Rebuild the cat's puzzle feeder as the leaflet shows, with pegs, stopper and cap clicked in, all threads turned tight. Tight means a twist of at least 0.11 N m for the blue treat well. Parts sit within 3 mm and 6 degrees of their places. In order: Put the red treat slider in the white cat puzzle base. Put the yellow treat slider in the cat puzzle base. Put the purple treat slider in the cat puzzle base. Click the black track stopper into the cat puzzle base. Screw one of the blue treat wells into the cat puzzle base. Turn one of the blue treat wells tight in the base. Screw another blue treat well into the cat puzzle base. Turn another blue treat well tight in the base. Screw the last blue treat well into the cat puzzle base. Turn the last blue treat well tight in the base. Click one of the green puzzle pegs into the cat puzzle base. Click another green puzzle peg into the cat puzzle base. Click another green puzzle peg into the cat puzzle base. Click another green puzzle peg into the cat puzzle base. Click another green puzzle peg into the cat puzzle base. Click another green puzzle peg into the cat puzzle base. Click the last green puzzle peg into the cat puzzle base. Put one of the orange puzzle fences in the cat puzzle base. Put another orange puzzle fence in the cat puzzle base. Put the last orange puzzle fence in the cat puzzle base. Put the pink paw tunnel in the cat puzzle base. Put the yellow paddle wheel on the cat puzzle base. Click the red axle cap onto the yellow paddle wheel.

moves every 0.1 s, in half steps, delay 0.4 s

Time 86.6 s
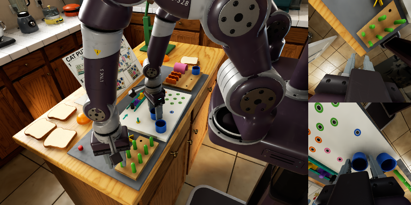C539 R491644412500600500557500418055e522525413 L465625336500600500598500520028e491502335

R502498499498392501500
R502498501498392501500
R502500501500392500500
R502500501500394500500
R504498501500394500500
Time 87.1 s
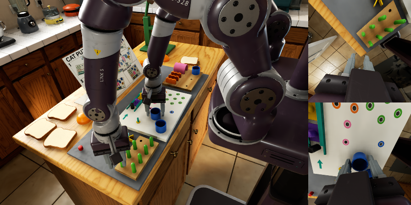C539 R491645412500600500600500504055e522525413 L465625336500600500598500520028e491502335

R502498501498392501500
R502498499498392501500
R502498501500392500500
R502498501500392500500
R502498501500392500500
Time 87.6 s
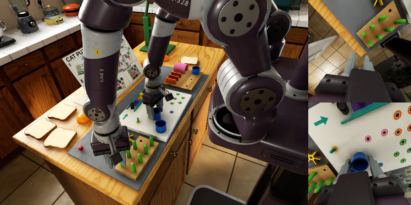C539 R491645412500600500550500586055e522525413 L465625336500600500598500520028e491502335

R502498501500400500500
R502498501500438500500
R502498499500478500500
hold
R504500501500500500497
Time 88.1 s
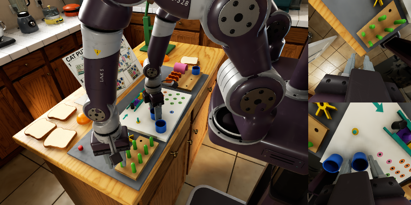C539 R491645412500600500453500588055e522525413 L465625336500600500598500520028e491502335

hold
R502498501500502500497
hold
R502498501500500500497
hold
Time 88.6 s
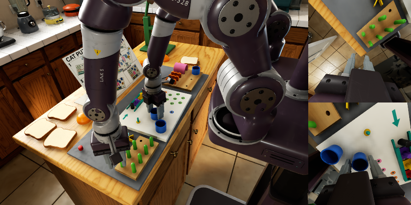C539 R491645412500600500430500572051e522525413 L465625336500600500598500520028e491502335

R504498501500500500497
hold
R504498501500506500500
R504500501500540500500
R504500501500578500500
R504500501500596500500
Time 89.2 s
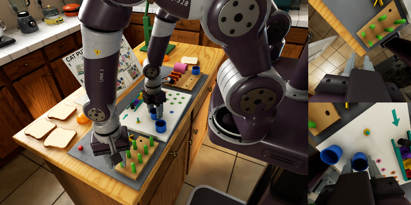C539 R491645412500600500431500572045e522525413 L465625336500600500598500520028e491502335

R504500501500600500500
R504500501501600502500
R504500501502600499500
R504500501502600499500
R504500501500600500500
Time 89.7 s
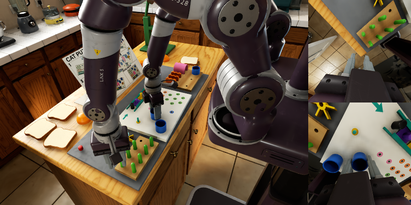C539 R491645412500600500472500596045e522525413 L465625336500600500598500520028e491502335

R504500501500598500500
R504500499502598499500
R504500499502600499500
R504498499500600500500
R504498499500600500500
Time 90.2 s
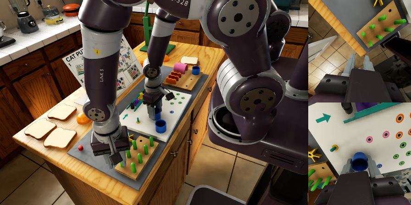C539 R491645412500600500561500579045e522525413 L465625336500600500598500520028e491502335

R504498499502600499500
R504498499502598499500
R504498499500598500500
R502498499500600500500
R502498499500594500500
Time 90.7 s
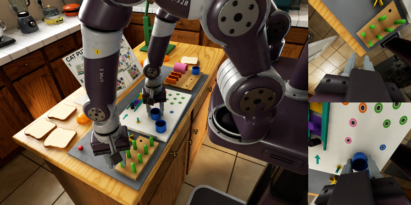C539 R491645412500600500600500498045e522525413 L465625336500600500598500520028e491502335

R502498499500558500500
R504498501500520500500
hold
hold
R504498501500526500500
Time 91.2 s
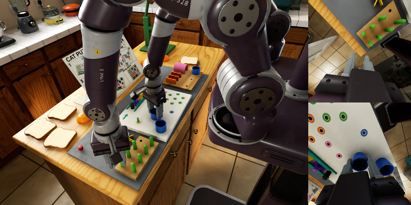C539 R491645412500600500560500420045e522525413 L465625336500600500598500520028e491502335

R504498501500548500500
R504498501500542500500
R502500501499524498500
hold
R502500499500504500500
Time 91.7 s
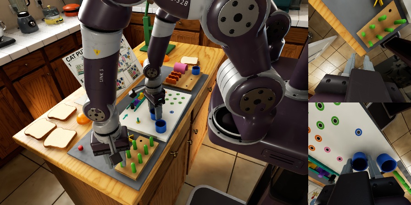C539 R491645412500600500547500412046e522525413 L465625336500600500598500520028e491502335

hold
hold
hold
R502500499500500500513
hold
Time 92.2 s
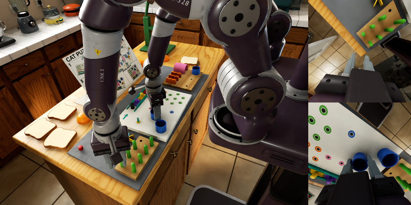C539 R491645412500600500528500404046e522525413 L465625336500600500598500520028e491502335

hold
hold
R502494501 L503498503
R502484501 L506500513
R503470503 L509504529
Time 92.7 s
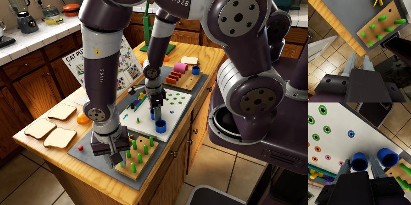C539 R491645412500600500528500404059e522525413 L465625336500600500598500520028e491502335

R511450515498486501500 L513510555
R523438533498468501500 L518514578
R537456560500442500500 L523516595
R552480582500418500500 L525520603
R560496593499408498500 L522524600
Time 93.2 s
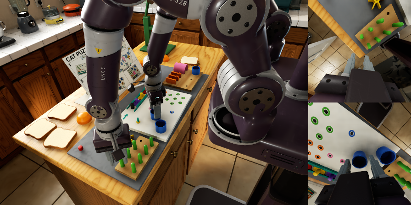C539 R491641412500600500529500404059e523523413 L466626340500600500598500520028e491502337

R560500593500406500500 L518524585
R559500591500404500500 L514524552
R559498591502404499500 L507522523
R559498591502404499500 L504514507
R559500591502404499500 L502506501
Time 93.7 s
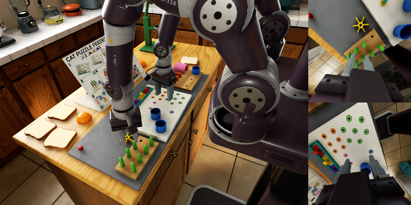C539 R503633431499600499581500441059e530512424 L472632364500600499598500520028e492507354

R558500593502406499500
R558500593502406499500
R560498593500404500500
R560498593502404499500
R558500593502404499500
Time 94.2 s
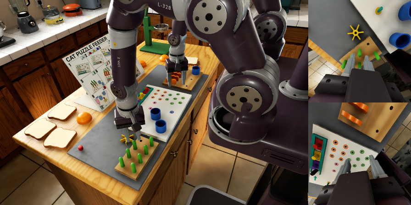C539 R519633455499600499597501525059e539510442 L473636369500600500598500520028e491511360

R558500593502406499500
R558500593502406499500
R557500591502406499500
R554500586502410499500
R549500577502420501500
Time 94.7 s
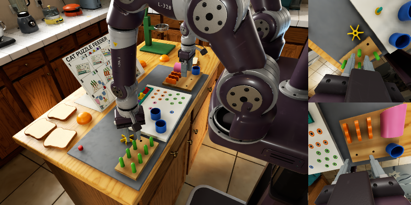C539 R535633480499600499542501591059e551511459 L473636370500600500598500520028e491511360

R535504552504446501500
R520510525504472499500
R507508510502488499500
R503504503502494499500
hold
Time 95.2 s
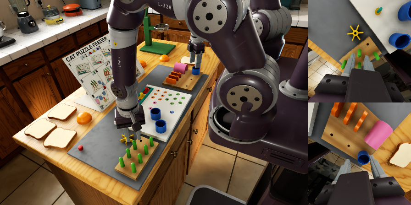C539 R549633502499600499465501594059e562515471 L473636370500600500598500520028e491511360

hold
hold
hold
hold
L501500496
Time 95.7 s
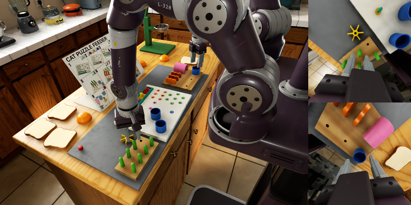C539 R551635505500600500456500590059e564517474 L473636370500600500598500520028e491511360

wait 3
R501510498
R502524499
R502536499
R502542499
R501534498500500500500
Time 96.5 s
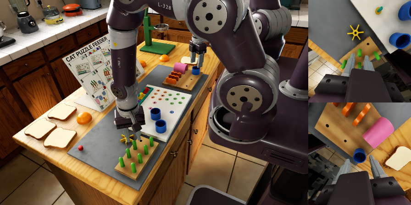C539 R551635505500600500456500590059e564517474 L473636369500600500598500520028e491512360

R501518498500500500460
R501504498500500500460
R501500498500500500460 L501498496
R501500498502500499490
R501496498502500499490
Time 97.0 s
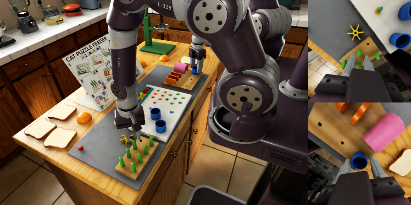C539 R551645505500600500456500590059e563525477 L473636369500600500598500520028e491512360

R501486498500500500490
R501470498
R501444496
R496426489500494500500
R484430463498472501500
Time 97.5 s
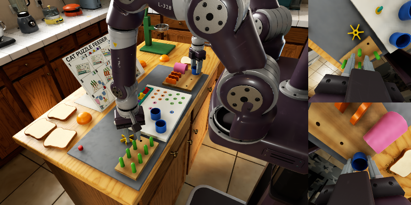C539 R551645505500600500456500590045e562525477 L473636369500600500598500520028e491511360

R473448433498448501500
R465472412500434500500 L499500498
R460488404498426501500
R457496402498424501500
R460498404498424501500
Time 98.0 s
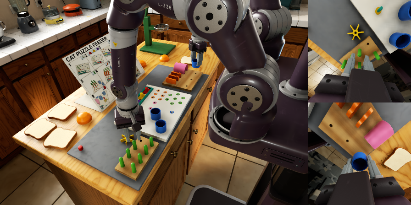C539 R549632502500600500449500586045e563513471 L473636369500600500598500520028e491511360

R460498404498424501500
R459498402498422501500
R459500402498422501500
R459498402499424502500
R459498402496424501500
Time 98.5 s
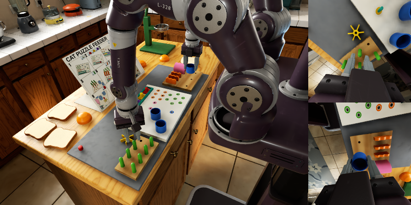C539 R538628478500600501407500536045e554507457 L473636369500600500598500520028e491512360

R460498404496422501500
R460500404498422501500
R460500404498424501500
R459500402496424501500
R460502405496426501500
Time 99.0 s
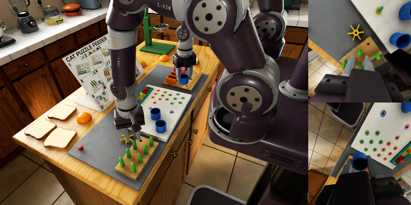C539 R525628453500600501406501466045e545505441 L473636369500600500598500520028e491512360

R468520422498438501500
R476540442498454501500
R488542468496474501500
R496532489
R502516499
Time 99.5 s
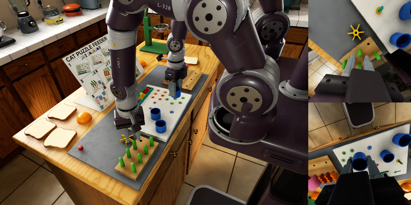C539 R513628428500600501450501413045e537506423 L473636369500600500598500520028e491512360

hold
hold
hold
R502500499
hold
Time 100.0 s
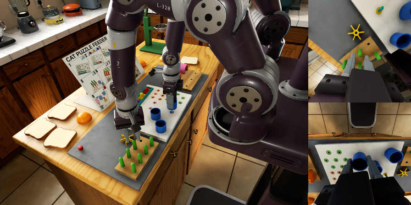C539 R509637420500600500470500405045e531513418 L472636369500600500598500520028e491512360

hold
hold
hold
R502506499
R502516499
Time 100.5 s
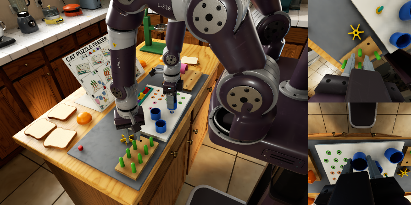C539 R509637420500600500470500405045e531514418 L473636369500600500598500520028e491512360

R502522501
R502524501
R500520500
R502512499
R502504499
hold
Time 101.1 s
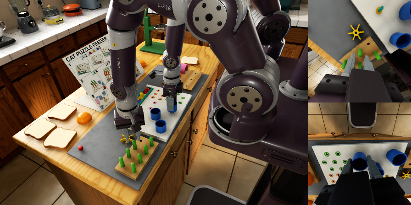C539 R509641420500600500470500405045e529516418 L473636369500600500598500520028e491512360

hold
R502500499501546502500
R502500499501592502500
R502500499501608502500
R502500499502610499500
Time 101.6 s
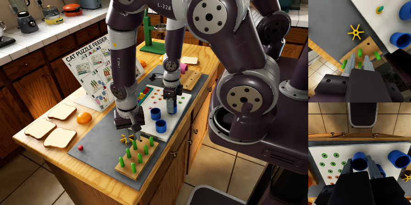C539 R509643420500600500470500405045e528519418 L473636369500600500598500520028e491512360

R502500499502610499500
R502500499502610499500
R502500499502610499500
R502500499502610499500
R502500499502610499500
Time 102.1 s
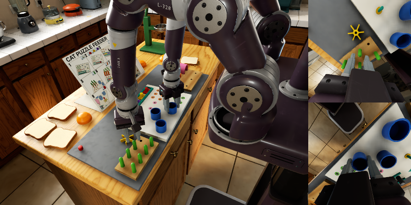C539 R509644420500600499408500460045e528519419 L473636369500600500598500520028e491512360

R502500499501610498500
R502500499501610498500
R502500499501610498500
R502500499501610498500
R502500499501610498500
